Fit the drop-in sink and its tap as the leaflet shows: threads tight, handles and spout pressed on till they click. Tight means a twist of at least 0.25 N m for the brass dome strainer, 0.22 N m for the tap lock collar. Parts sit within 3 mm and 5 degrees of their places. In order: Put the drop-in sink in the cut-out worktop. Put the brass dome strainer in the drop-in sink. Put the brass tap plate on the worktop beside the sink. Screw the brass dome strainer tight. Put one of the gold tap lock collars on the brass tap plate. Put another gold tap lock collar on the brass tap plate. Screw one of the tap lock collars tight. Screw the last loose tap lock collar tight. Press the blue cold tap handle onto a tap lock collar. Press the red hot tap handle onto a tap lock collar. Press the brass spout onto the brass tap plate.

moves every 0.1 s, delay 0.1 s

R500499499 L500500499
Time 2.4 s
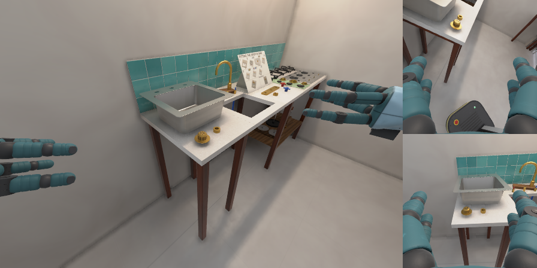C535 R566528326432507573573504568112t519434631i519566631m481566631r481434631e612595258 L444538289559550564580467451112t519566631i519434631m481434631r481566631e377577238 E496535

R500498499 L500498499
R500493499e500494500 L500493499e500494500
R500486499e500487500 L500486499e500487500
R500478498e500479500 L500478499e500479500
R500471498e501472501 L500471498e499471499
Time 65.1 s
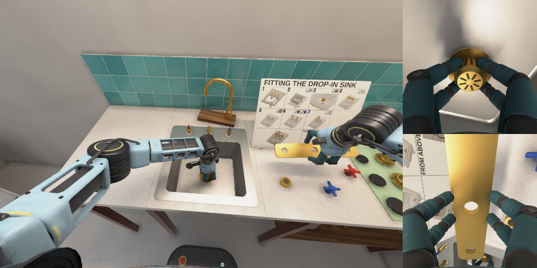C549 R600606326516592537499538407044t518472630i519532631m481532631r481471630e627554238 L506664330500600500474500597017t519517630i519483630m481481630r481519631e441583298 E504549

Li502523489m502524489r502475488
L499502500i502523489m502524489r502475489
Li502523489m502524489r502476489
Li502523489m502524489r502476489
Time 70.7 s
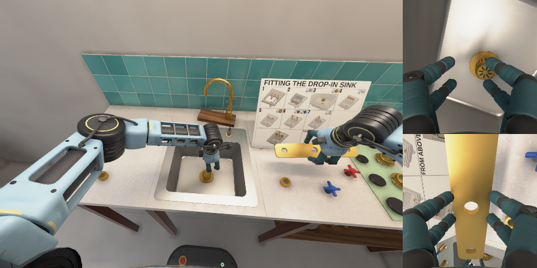C549 R600606326516592537499538407044t518472630i519532631m481532631r481471631e627554238 L511648338503599514537512408040t518529631i519472631m481472631r481528631e442566305 E504549

L506490512506459492500
L506490512506459491500
L505490512506459491500
L505491512507459491500
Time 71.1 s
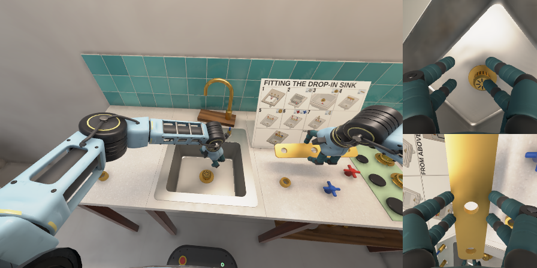C549 R600606326516592537499538407044t518472630i519532631m481532631r481471631e627554238 L513645343503598522574512434040t518529631i519472631m481472631r481528631e443566305 E504549

L506491513507460490500
L508493514507461489500
L509495515506464489500
L508498514506469490500
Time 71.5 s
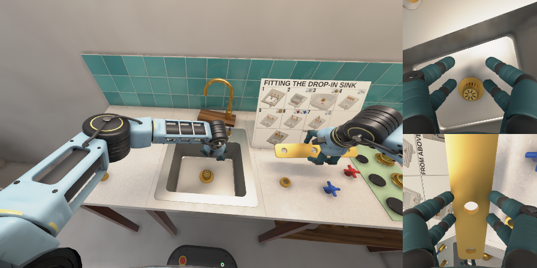C549 R600606326516592537499538407044t518472630i519532631m481532631r481471631e627554238 L515643347503596529594507468040t518529631i519472631m481472631r481528631e445566305 E504549

L508500512505476492500
L508500511
L507499510
L506499508
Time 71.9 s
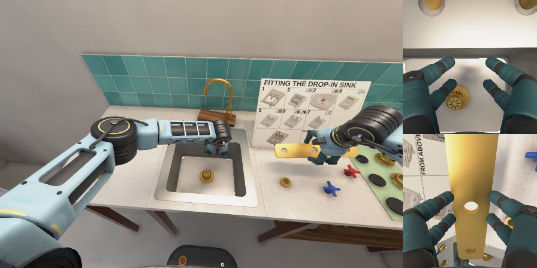C549 R600606326516592537499538407044t518472630i519532631m481532631r481471631e627554238 L518643351502594534600500492040t518529631i519472631m481472631r481528631e449568304 E504549

L505499506
L503499504
L502499504
hold
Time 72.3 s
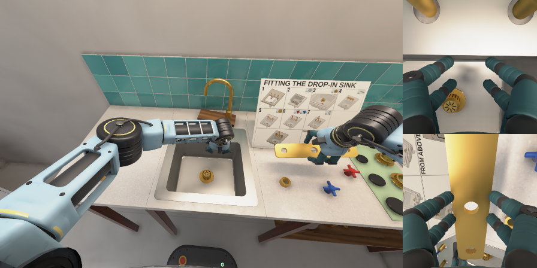C549 R600606326516592537499538407044t518472630i519532631m481532631r481471631e627554238 L520643354502594534600500494041t518528631i519471632m481472631r481528631e452568304 E504549

L500500503500500500500i500502499
hold
Lt501500499i500503499
hold
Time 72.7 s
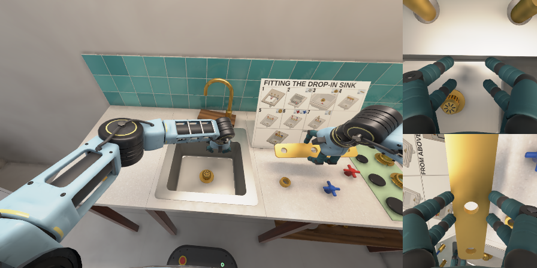C549 R600606326516592537499538407044t518472630i519532631m481532631r481471631e627554238 L520643354502594534600500494041t518528631i519471631m481472631r481528631e453568303 E504549

hold
L495500495500497499500
L491500488499493498500
L487503481496483497500i500500501
L486505478493473496500t500500501i500499500
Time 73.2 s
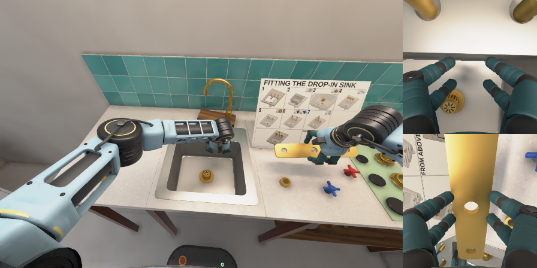C549 R600606326516592537499537407044t518472630i519532631m481532631r481471631e627554238 L519644353502594534600499496039t519528630i519473631m481472631r481528631e451568303 E504549

L486507476490465494500
L487508477489460494500
L487508477489458494500
L487509476489458494500
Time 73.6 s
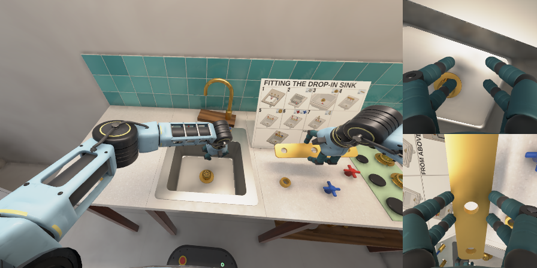C549 R600606326516592537499538407044t518472630i519532631m481532631r481471631e627554238 L515646345497597523593495535040t519528631i519472631m481472631r481528631e448571303 E504549

L486509476489458493500
L486509476489458493500
L486509477490458493500
L486510478490457494500
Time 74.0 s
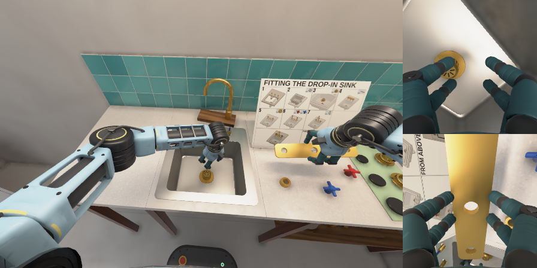C549 R600606326516592537499538407044t518472630i519532631m481532631r481471631e627554238 L511649338496599511571495570040t519528631i519472631m481472631r481528631e445574302 E504549

L488512481492457495500
L490515485495457496500
L493517489497456498500
L495519491499456499500
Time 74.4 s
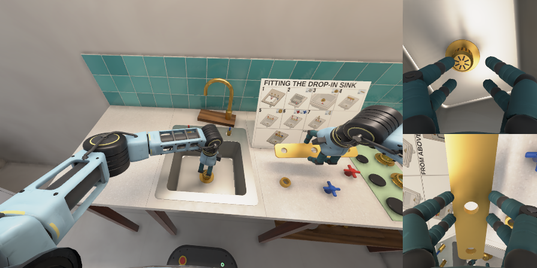C549 R600606326516592537499538407044t518472630i519532631m481532631r481471631e627554238 L508653332500600501526499597040t519528631i519472631m481472631r481528631e440580300 E504549

L496522493499456500500
L497524496500457500500
L498523498500462500500
L499520499501468500500
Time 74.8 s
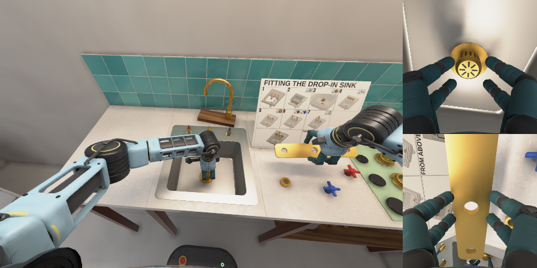C549 R600606326516592537499538407044t518472630i519532631m481532631r481471631e627554238 L507660330500600500478500597040t519528631i519472631m481472631r481528631e440584298 E504549

L499513499501464500500
L499507498501454500500
L499502499500443499500
L499500499500437499500
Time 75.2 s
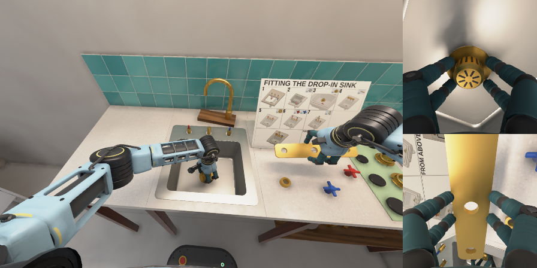C549 R600606326516592537499538407044t518472630i519532631m481532631r481471631e627554238 L507665330500600500439500579040t519528631i519472631m481472631r481528631e441587296 E504549

L499500499500435500500
L499500499500434500500
L499499499500448500500
L499499499501468500500
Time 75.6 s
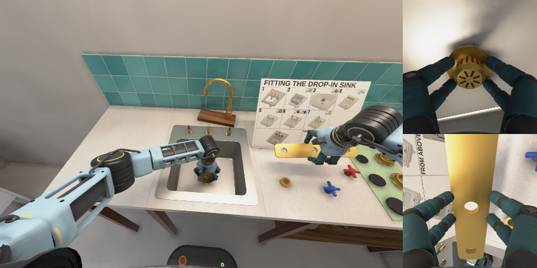C549 R600606326516592537499538407044t518472630i519532631m481532631r481471631e627554238 L507665330500600500402500520040t519528631i519472631m481472631r481528631e442590294 E504549

hold
hold
hold
hold
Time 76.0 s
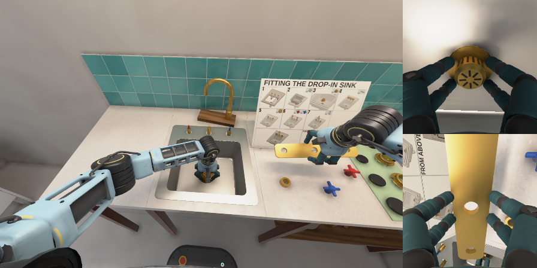C549 R600606326516592537499538407044t518472630i519532631m481532631r481471631e627554238 L507665330500600500400500501040t519528631i519472631m481472631r481528631e442591293 E504549

L499500498500499500500t499494500i500504500m500506500r500495500
hold
Li500504500r500495500
Lt500494500i500504500m500506500r500495500
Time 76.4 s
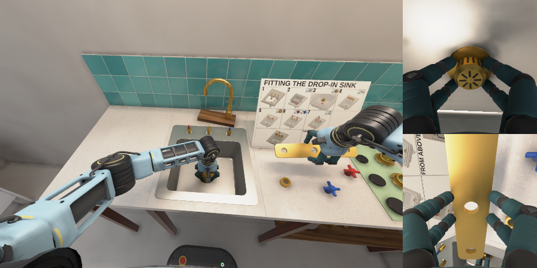C549 R600606326516592537499538407044t518472630i519532631m481532631r481471631e627554238 L507665330500600500400500500032t518523631i519475631m481477631r481524631e442591293 E504549

L499500499500501499500t500494500i500504500m500506500r500495500
Lt500499500i500504500m500506500r500495500
Li500504500m500501499r500495500
L499500499500504500500t500498499i500499500m500502499r500499500
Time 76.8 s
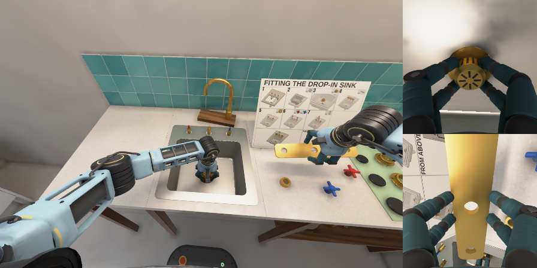C549 R600606326516592537499538407044t518472630i519532631m481532631r481471631e628554238 L507665330500600500400500501027t518521632i519478631m481481632r481520631e442591293 E504549

L499500499500522500500t500492498i500505499m500508497r500494498
L499499499500544500500t500489497i500510497m500514496r500489496
L499499499500561500500i500512496r500488496
L499499499500569500500i500512496m500513495
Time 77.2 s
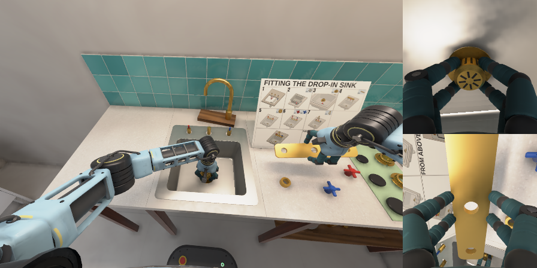C549 R600606326516592537499538407044t518472630i519532631m481532631r481471631e627554238 L507665330500600500404500528023t519519631i519480631m481482631r481518631e441590294 E504549

L499499499500572500500t500490497i500512496m500515495r500488496
L499499499500573500500t499489496i500514495m500516494r500486495
L499499499500573500500m500517494
L498499499500573500500t499489496
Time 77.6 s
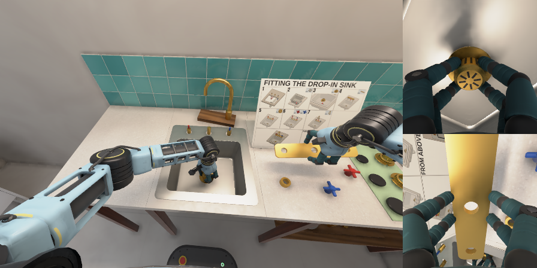C549 R600606326516592537499538407044t518472630i519532631m481532631r481471631e627554238 L507665330500600500460500592021t519518631i519480630m481483631r481517631e441586296 E504549

Rt500515496i500472491r500519495 L498499499500573500500
L498499499500573500500
L498499499500573500500
L498499499500573500500
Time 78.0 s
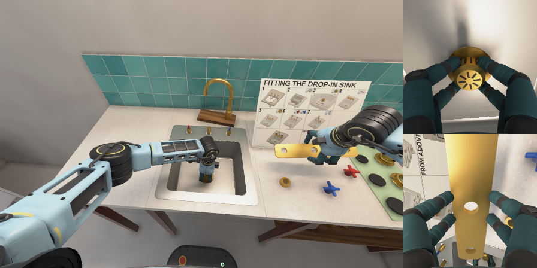C549 R600606326516592537499538407044t518472630i519532631m481532631r481471631e627554238 L507665330500600500538500592021t519518631i519480630m481483631r481517631e441584298 E504549

L498499499501573500500
L498499500501573500500
L498499500501573500500
L499499500500573500500
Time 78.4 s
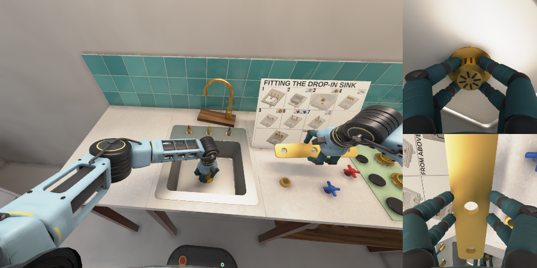C549 R600606326516592537499538407044t518472630i519532631m481532631r481471631e627554238 L507666330500600500589500546021t519518631i519480630m481483631r481517631e442582299 E504549

L499499500500573500500
L499499500500573500500
L499499500500574500500
L499499500500574500500
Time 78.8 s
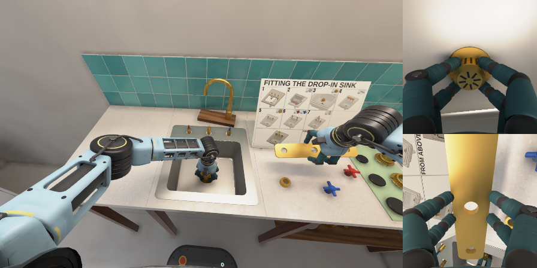C549 R600606326516592537499538407044t518472630i519532631m481532631r481471631e627554238 L507666330500600500591500459021t519518631i519480630m481483631r481517631e443579300 E504549

L499499500500574500500
L499499500500573500500
L499499500500573500500
L499499500500573499500
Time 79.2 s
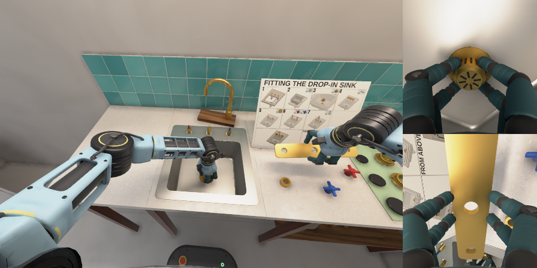C549 R600606326516592537499538407044t518472630i519532631m481532631r481471631e627554238 L506666330499600500542500409021t519518631i519481630m481483631r481517631e443577301 E504549

L500499500500573499500
L500499500500573499500i501514495m501516494r501486495
L500499500500573500500
L500499499500570500500
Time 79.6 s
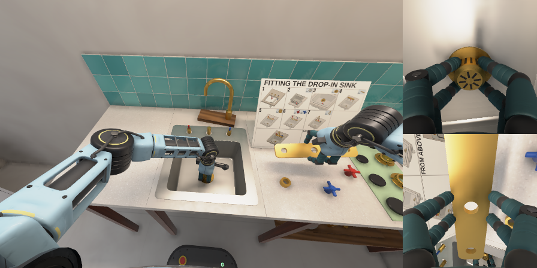C549 R600606326516592537499538407044t518472630i519532631m481532631r481471631e628554238 L507666330500600500455500411021t519518631i519481630m481483631r481517631e444575302 E504549

L500499499500551500500
L500498499500530500500i501514495m501516494r501486495
Li501514495m501516494r501486495
Li501514495m501516494r501486495
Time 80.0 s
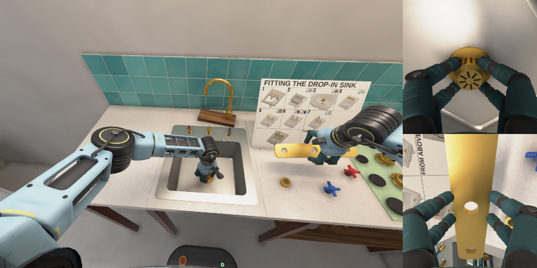C549 R600606326516592537499537407044t518472630i519532631m481532631r481471631e628554238 L507666330500600500421500439021t519518631i519481630m481483631r481517631e444575302 E504549

Li501514495m501516494r501486495
Lt499490497i501514495m501516494r501486495
Lt499495498i501507497m501508497r501493497
L500498499500499500500t500499500i500499500m500499500r500499500
Lt500502500i500498500m500498500r500502500
Lt500504500i500496500m500496500r500504500
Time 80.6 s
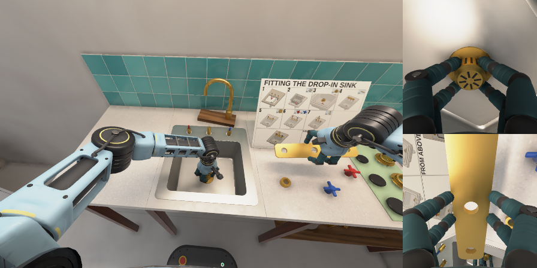C549 R600606326516592537499538407044t518472630i519532631m481532631r481471631e628554237 L507666330500600500420500439023t519519631i519480630m481482631r481518631e445575302 E504549

L499498499500488499500t500509500i500491501m500490500r500509500
L499499499500468499500t499509500i500490501m500489500r500510500
L498499499500448500500t499506500i500495501m500492500r500509500
L498500499500435500500t499502500i500499500m500497500r500503500
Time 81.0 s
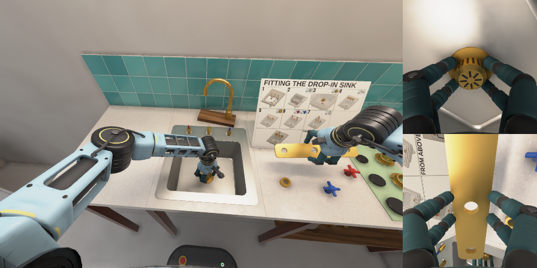C549 R600606326516592537499538407044t518472630i519532631m481532631r481471631e627554238 L507665330500600500428500431037t519527631i519473631m481474631r481526631e444575302 E504549

L499499499501430500500
L499500499501428500500t500499500m500501500
L499499498500428500500r500499500
L498499499500428500500
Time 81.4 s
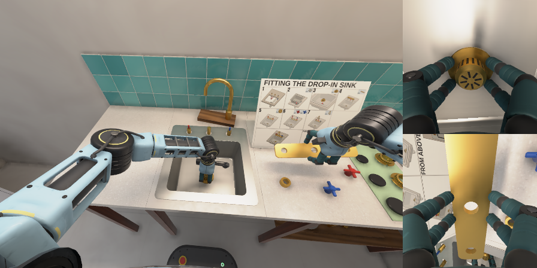C549 R600606326516592537499538407044t518472630i519532631m481532631r481471631e627554238 L507665330500600500493500400041t518529631i519472631m481471631r481529631e444576301 E504549

L499499499501428500500
L499500499501428500500
L499500499501428500500
L499499499500428499500
